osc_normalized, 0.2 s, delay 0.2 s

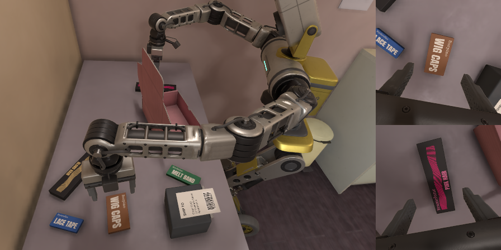R 551 -128 120, 0 0 -100, -17 99 0, 82. L 524 514 120, 0 0 -100, -91 -41 0, 83. Base. Camera 358 802 676, 1 -73 -69, -99 -12 12

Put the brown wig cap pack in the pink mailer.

[0.000, 0.000, 0.000, 0.000, 0.000, 0.000, -0.49, -0.001, 0.001, -0.143, 0.000, 0.000, 0.000, -0.51, 0.002, 0.000, 0.000]
